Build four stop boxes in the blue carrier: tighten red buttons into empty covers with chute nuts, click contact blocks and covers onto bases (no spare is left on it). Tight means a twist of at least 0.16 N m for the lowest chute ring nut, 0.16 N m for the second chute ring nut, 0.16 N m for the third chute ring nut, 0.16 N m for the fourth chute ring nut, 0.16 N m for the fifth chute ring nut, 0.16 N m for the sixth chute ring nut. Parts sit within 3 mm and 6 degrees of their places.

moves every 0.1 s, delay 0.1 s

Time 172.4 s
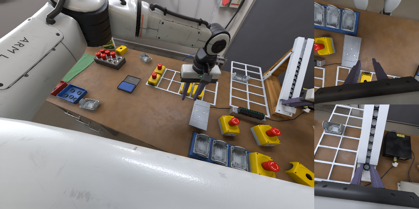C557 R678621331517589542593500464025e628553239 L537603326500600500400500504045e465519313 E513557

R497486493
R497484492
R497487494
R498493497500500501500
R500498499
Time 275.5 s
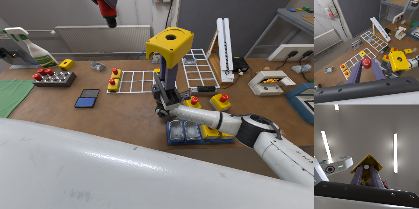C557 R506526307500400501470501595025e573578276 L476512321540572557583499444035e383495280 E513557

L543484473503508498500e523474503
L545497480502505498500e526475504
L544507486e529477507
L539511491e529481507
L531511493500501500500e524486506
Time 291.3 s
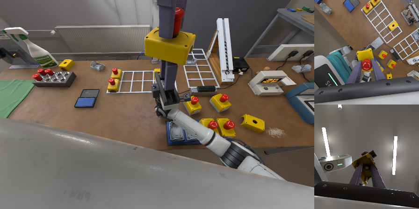C557 R505526307499400501495501600031e564596259 L505523308500600498534502594035e435467283 E513557

hold
R500500500
R500501500500500500484
hold
L500500500
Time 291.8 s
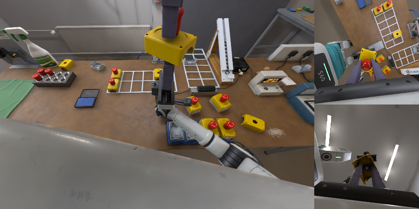C557 R505526307500400501505501600031e564597259 L505523308500600499525501597035e435467282 E513557

hold
hold
L500500501500500500500
R500499499500487500500 L500500501500512500500
R500499499500466500500 L500500500500534499500
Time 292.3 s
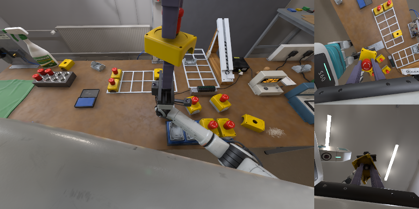C557 R505526308500400502502502600025e564596259 L505523308500600498528502596035e435468283 E513557

R500500499501452501500 L500500501500549499500e497511516
R500500499501447501500 L500501501501553499500
R500499499501447501500 L501500501501553499500
R500499499501447501500e510484516 L500500501500553499500e499513515
R500499499500447500500 L500500501500554499500
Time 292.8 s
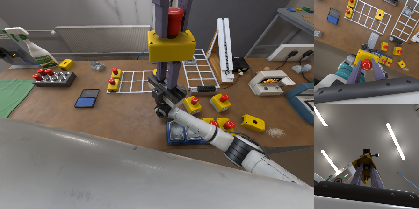C557 R505526308500400502421501561025e569589267 L505523308500600498593501536035e434474292 E513557

R500499499501447500500 L500500501501554499500
R500499499501447501500 L500500501501554499500e500513513
R500500499500446501500 L499500501500554499500
R500500499500446501500 L500500501500553499500e502512511
R501499499501447501500 L500500501501553499500e501505505
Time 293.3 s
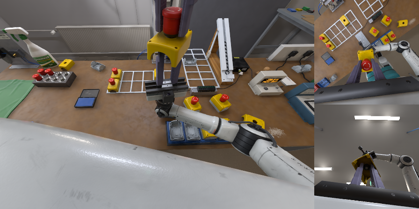C557 R505526308500400502407500464025e573582274 L505523308501600498579498438035e435482300 E513557

R500499499501447501500 L499500501501554499500e500503502
R500499499500447501500 L499500500501554499500e500501501
R500499499500447501500e500492506 L499500501501553499500e500500500
R501499499501447501500 L500500501501553499500e500499500
R501500499500447501500e499499501 L500500501501554500500e500498498
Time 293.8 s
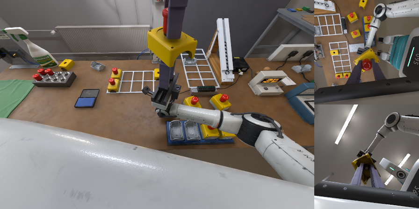C557 R505526308499400502483498402025e573575278 L505523308501600498488498401035e435482300 E513557

R500500499500447501500 L499500501501554500500e500498498
R500499499500447501500e499502499 L499500500501553499500e500501500
R500499499500447501500 L499500501501553499500e499500500
R501500499500447501500e500503498 L499501500501553500500e501501501
R501499499500447501500 L500500500501553500500e500500500
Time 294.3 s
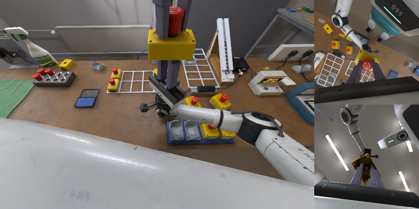C557 R505526307499400502575498434025e573576278 L505524308501600498409500459035e435483300 E513557

R500499500500447501500e499501499 L500500501500553499500e500500500
R500499500500447501500 L499500501500553499500e500500500
R500500499500447501500e500501500 L499501500501553499500e499500499
R500499499500447501500 L500500500501553499500e500502502
R500499499500447501500 L500500500501553499500
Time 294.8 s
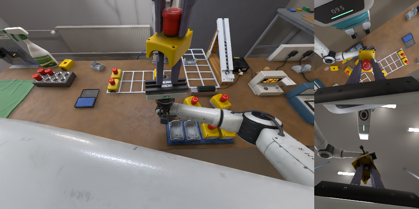C557 R505526307500400502595500530025e573575279 L505524308501600498417502556035e435483301 E513557

R500500500500447501500 L500500501501553499500e504511509
R500500500500459500500 L500501501500541500500
R500499499500481500500 L500500500500519500500
hold
R500500500501499500500
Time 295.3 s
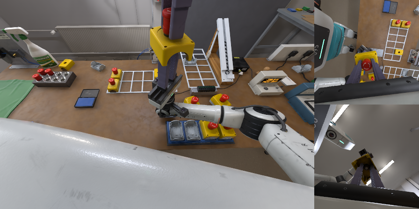C557 R506526307500400502556501583025e573571281 L505524308500600498471502596035e437487304 E513557

R500500500 L500500501
hold
L500500500500501500500
R500500499500501500510
R500500499500500500506
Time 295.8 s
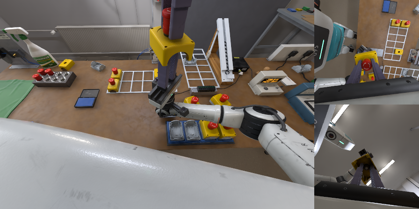C557 R506526307500400502555501583025e573571281 L505524308500600498472502596035e437487304 E513557

hold
hold
hold
hold
R500500501500513500500 L500499500500487500500
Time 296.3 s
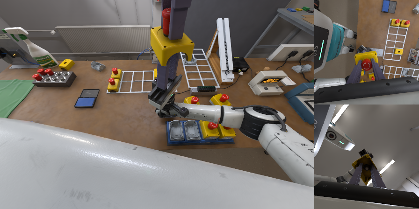C557 R506526307500400502555501584031e573571281 L505524308500600498472502596035e437487304 E513557

R500500501500534499500 L500499500500466500500e496490493
R500500500500548499500 L500500500500452501500
R500500499501552500500 L500500499500448501500e496487489
R500500500501553499500 L500500500500448501500
R500500500500552499500 L500499500500448501500e497486487
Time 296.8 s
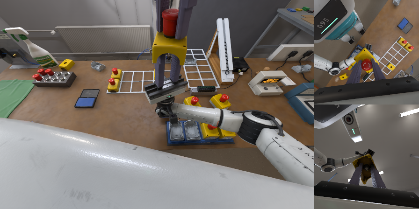C557 R505526307500400501597500523031e573577277 L505524308500600499414501551035e435481299 E513557

R500500500500552500500 L500499500500448501500
R500500500500553500500 L500500500500448501500e498486486
R500500500500553499500 L499500500500448501500
R501500499500552499500 L500499500500447501500e499487485
R501500499500552500500 L500500500500447501500
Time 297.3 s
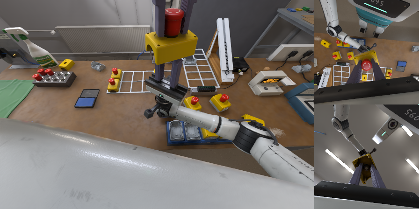C557 R505526307499400502571498430031e572585271 L505524308501600498411500454035e434474291 E513557

R500500500501552500500 L500500500500448501500e501487484
R499500500501552499500 L499500501500448501500
R500500499500553499500 L500499500500448501500
R501500499500553500500 L500500500500448501500e501498497
R500500500501552499500 L500500501500448501500e500502502
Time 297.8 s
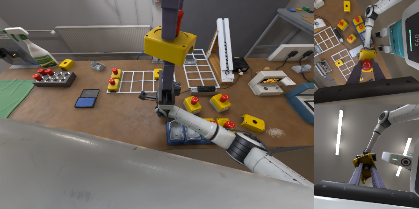C557 R505526307500400502477498403031e568592264 L505524308501600498492498400035e435469285 E513557

R499500501500552499500e492510489 L499500501500447501500e500501501
R500500500500552500500e495505494 L500499500500447501500e500500500
R501500499501552499500e499501498 L500500499500448501500e500500501
R500500500500553499500e501500500 L500500500500448501500e500500500
R500500500500553499500e500500500 L500500501500447500500e500500499
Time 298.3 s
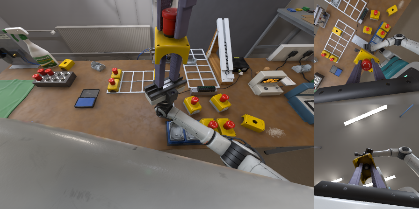C557 R506526307500400501405500467031e565595261 L505524308500600499580499441035e435469286 E513557

R500500500500552499500e499501499 L500499500500447500500e500500500
R500500500501552499500e500500500 L500500500499448501500e500501501
R500500500501553499500e500499501 L500500500499448501500e500500501
R501500500500553500500e500500500 L500500500500448501500e500499499
R500500499500552500500e499501499 L500500500500448501500e499500499
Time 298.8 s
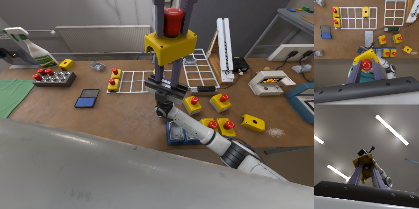C557 R505526307500400501423501563031e565595261 L505524308500600498593500537035e435469285 E513557

R500500499500552499500e500501499 L499500500500447501500e499501501
R500500500500553499500 L500500501500447501500
R501500500500541500500 L500500501500460500500
R500500499500518500500 L500499500501481500500
R500500499500504500500
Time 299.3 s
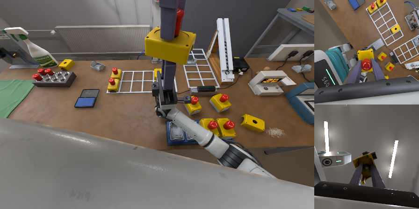C557 R505526308500400502498502600031e563598258 L505524308501600498532502595035e435468284 E513557

L500500500500500500500
R500500500501499500490
R500500500501499500490
R500500500500500500490
hold
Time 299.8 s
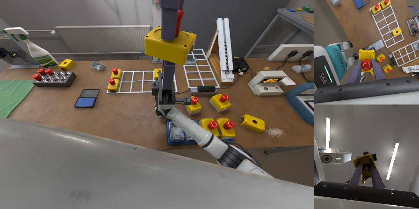C557 R506526308500400501499501600026e563597258 L505524308501600498531502595035e435468283 E513557

R500500499500500500490
hold
R500500499500488500500 L500500501501512500500
R500500500500466500500 L500500501501534500500
R500499500500452500500e514487517 L500500501501548499500
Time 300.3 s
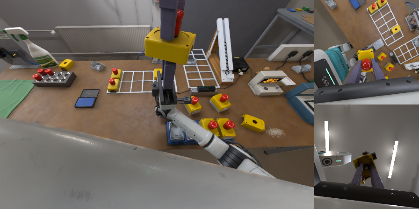C557 R506526307500400501475501597026e564596260 L505524307500600498553501585035e435470286 E513557

R500500500500448501500 L500500501500552499500
R499500499500447501500 L500500501500553499500e499512515
R500499499500447500500 L500499501501553499500
R500499499501448500500 L500499501501552499500
R500500499501448501500 L499500501501552499500e501512513
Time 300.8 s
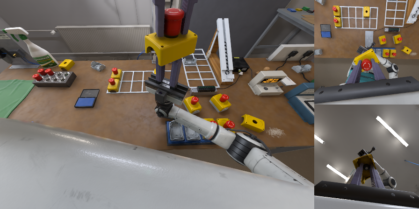C557 R506525307500400502405501530026e570588268 L505524307501600498600499500035e434477295 E513557

R500500500500447501500 L499500502501553499500
R500500499500447501500 L499500501501553499500e503512511
R500500499501448501500 L500500501501552500500
R500500499501448501500e503484513 L500500501501552500500e502504504
R500500499500447501500 L499500501500553500500e500499500
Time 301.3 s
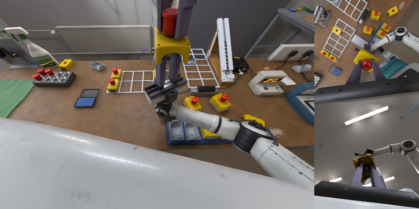C557 R505525308500400502424499435026e572581274 L505524308501600498553498415035e435482300 E513557

R500499498501447501500 L499499500500553499500e500500500
R500500499501448501500 L499499500501552499500e500499499
R500500499501448501500e501494504 L499500501501552499500e500500500
R501500499501447501500 L499499500501553500500e500500500
R501500499500447501500e500500500 L499499500501553500500e500497498
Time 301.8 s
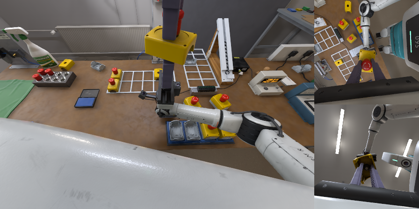C557 R505525308500400502516498401026e573575279 L505524308501600498456499410035e435483301 E513557

R500500499500448501500e500503498 L499499501500553500500e500499499
R500500499500448501500e500504498 L499500500500553500500e500499499
R500500499500447501500 L499500500501553499500e500499499
R500500499500447501500e500500500 L500500500501553499500e500501501
R500500499501446501500 L500499500500553499500e501500500
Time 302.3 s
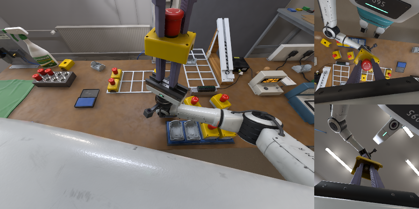C557 R505525307499400502592499460027e573575278 L505524308501600499400501490035e435482300 E513557

R501500500500446501500e499501499 L500500500500553500500e501501501
R500499500500447501500 L500500500501553499500e500500500
R500500500500447501500e500502499 L500500500500554499500e500504503
R500499500500458500500 L499500500500542499500
R500500500499480500500 L500500500500520500500
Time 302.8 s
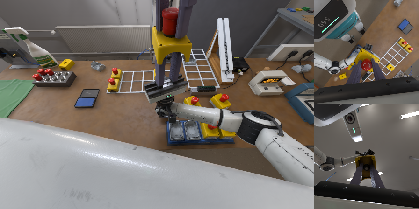C557 R506525307500400501586501551026e573575278 L505524308501600498434502575035e436484302 E513557

R500500500500495500500 L500500500500505500500
hold
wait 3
L501500499
hold
hold
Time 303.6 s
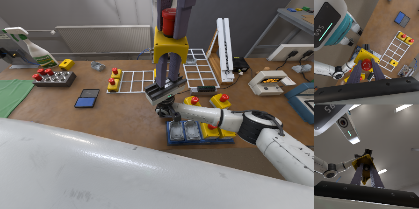C557 R506525307500400501584501555025e573575279 L505524308500600499437501577035e436484302 E513557

R499500500500477500500 L500501500500523500500e501504504
R499500500500458500500 L500501500500542499500
R500500500500469500500 L500500500500530499500
L500500500500511500500
R500499499500498500500
